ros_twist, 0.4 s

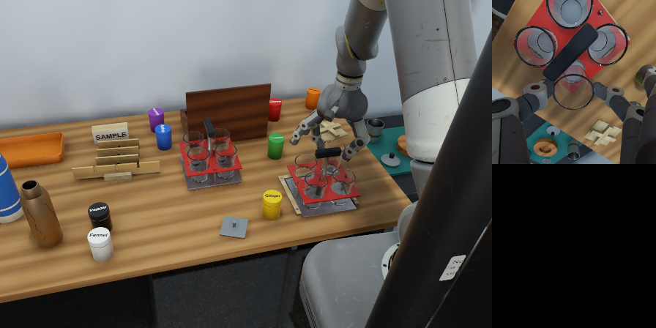R 528 -38 123, -3 2 -100, 72 69 -1, 50, tips 0 -39 176, 30 97 176, 0 35 178, -30 96 175. Base. Camera -257 376 761, 75 -18 -64, -20 -98 4

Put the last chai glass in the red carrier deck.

twist: {linear: {x: -0.011, y: 0.000, z: -0.061}, angular: {x: -0.02, y: -0.08, z: 0.00}}
gripper: {position: 0.035}
thumb: {thumb_x: 0.000, thumb_y: 0.002, thumb_z: 0.000}
index: {index_x: 0.000, index_y: -0.003, index_z: 0.000}
middle: {middle_x: 0.000, middle_y: -0.004, middle_z: 0.000}
ring: {ring_x: 0.000, ring_y: -0.004, ring_z: 0.003}
cmd_vel: {linear: {x: 0.000, y: 0.000}, angular: {z: 0.000}}
